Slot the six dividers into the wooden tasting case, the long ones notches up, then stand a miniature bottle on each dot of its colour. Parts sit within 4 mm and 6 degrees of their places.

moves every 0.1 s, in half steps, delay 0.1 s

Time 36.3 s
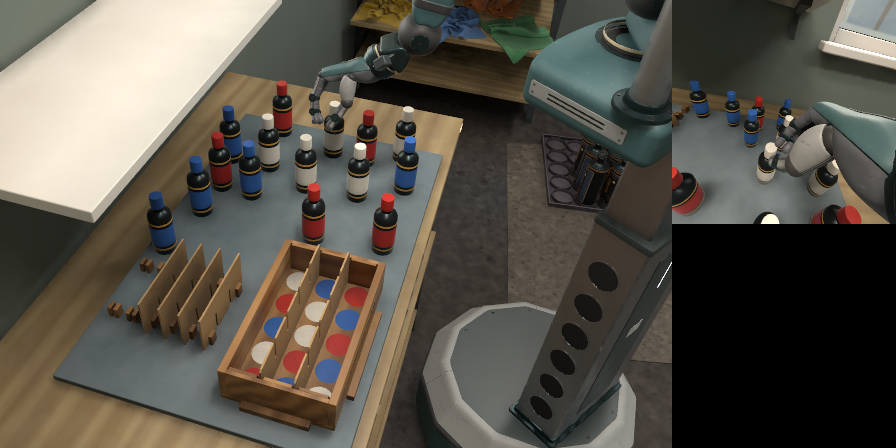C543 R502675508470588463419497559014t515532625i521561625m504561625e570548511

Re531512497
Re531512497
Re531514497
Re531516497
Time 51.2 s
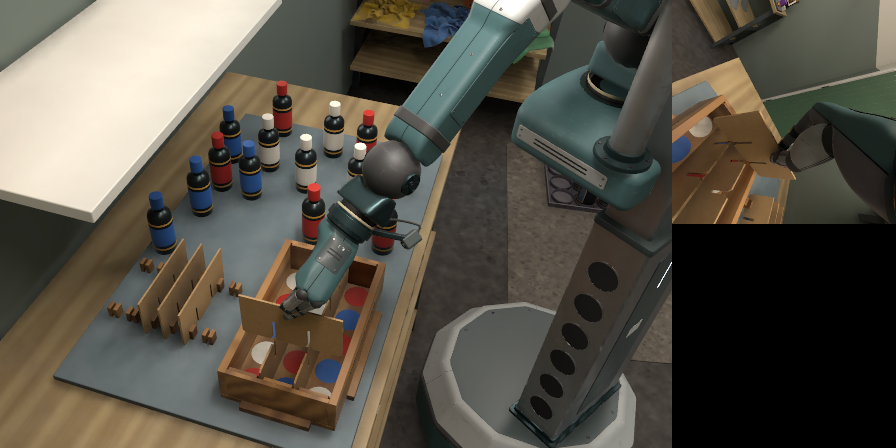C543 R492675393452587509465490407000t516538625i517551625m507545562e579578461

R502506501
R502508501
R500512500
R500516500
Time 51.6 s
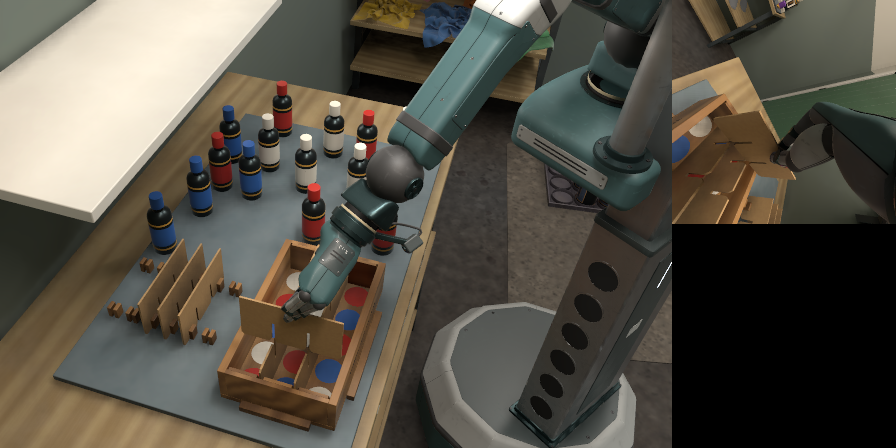C543 R492676393449586508466488407000t516538625i517551625m507545562e579578461

R500518500
R500518500
R500518500
R502522501
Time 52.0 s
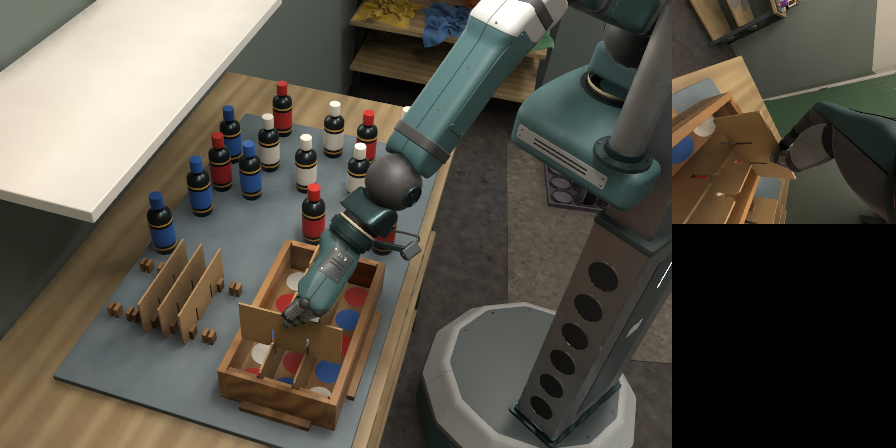C543 R492680393449586508466488407000t515538625i517551625m507545562e578580460

R502524501
R501526498
R501524498
R502524501
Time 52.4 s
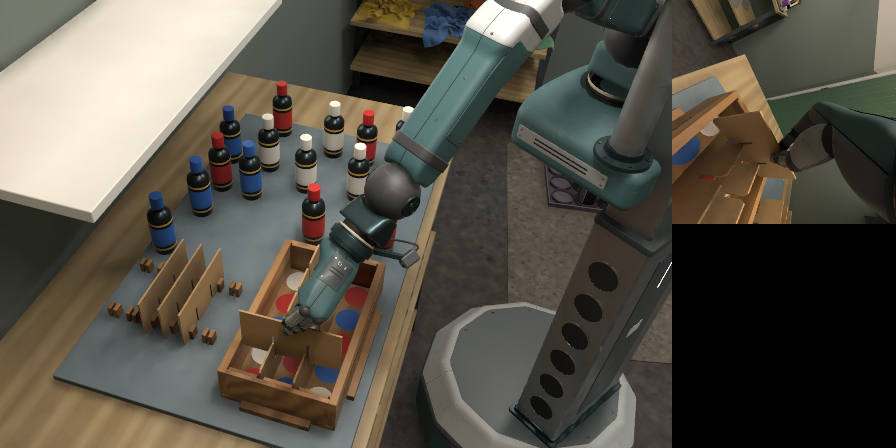C543 R492683393449586508466488407000t515538624i517551625m507545562e577583459

R502522501
R500522500
R500518500
R500516500
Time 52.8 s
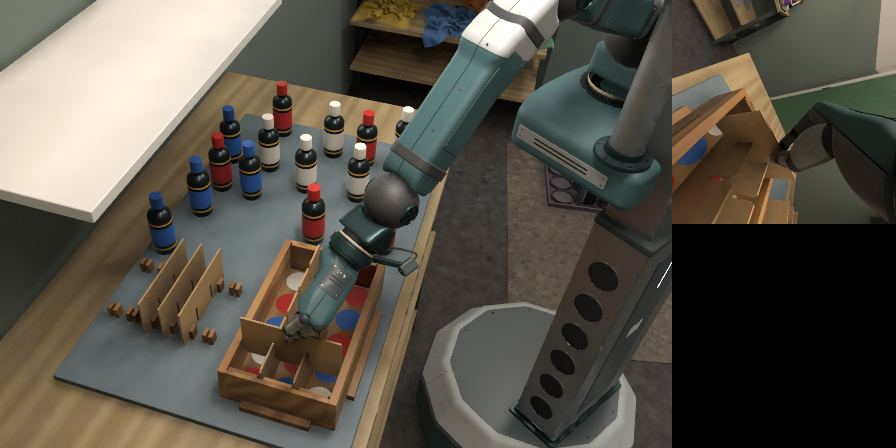C543 R492688393449586508466488407000t515538624i517551626m507545562e576585459

hold
hold
hold
R503510499t503514495i501493497m500500501
R503518499t503516494i501492496
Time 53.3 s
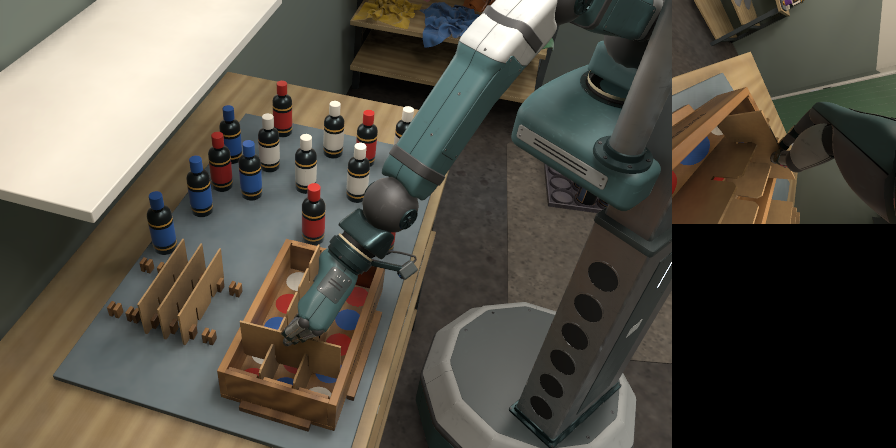C543 R491689393449586508466488407000t515538624i517552626m507545562e576586458

R501524498i502492496
R500526500t503514495i502491496
R500524500i502492496
R502522501i501492496
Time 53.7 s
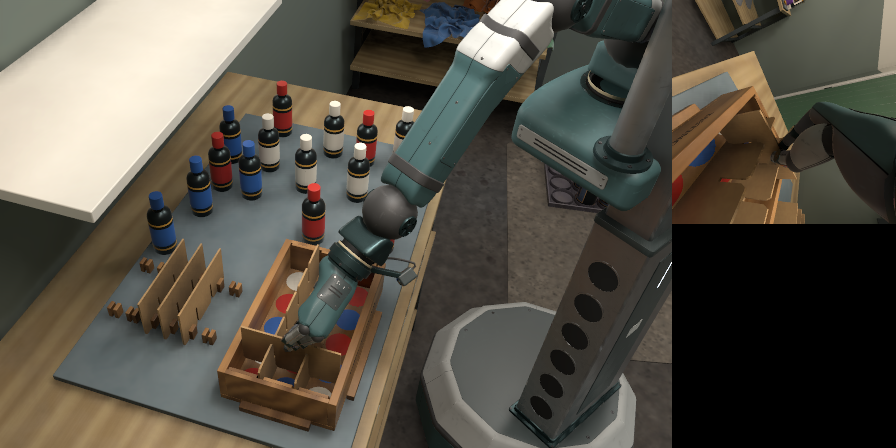C543 R492693392449586508466488407000t515539624i517551625m506545563e575589457

R502518501
R500512500
R500508500
hold
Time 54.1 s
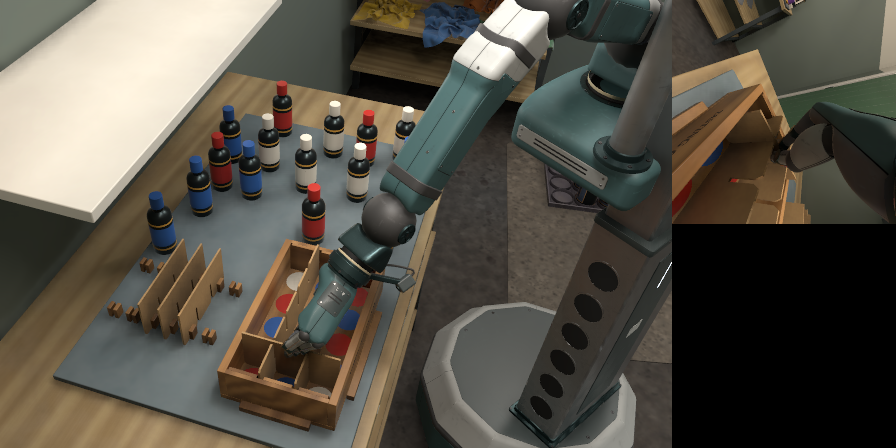C543 R492696392449586508466488407000t516539624i517551625m506545563e574591457

hold
R502502501t502507498i501496499
Rt501500500i500501500
R500502500t500498500i500502501
Rt500496500i499504501
Rt500491499i498513500m500499503
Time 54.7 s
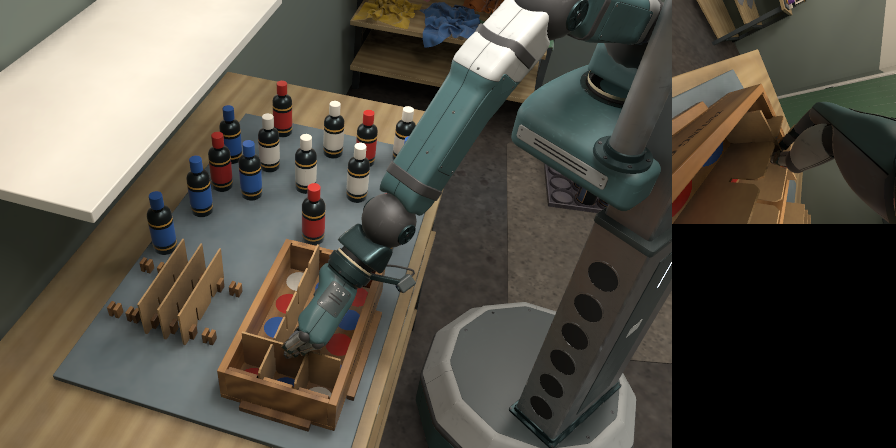C543 R492696392449586508466488407000t515537625i517552626m506545563e574591457

Rt500490499i498514499m500499506
Rt500495500i499507499m500499504
Rt500502501m500498505
R500496500i500498500m500498504
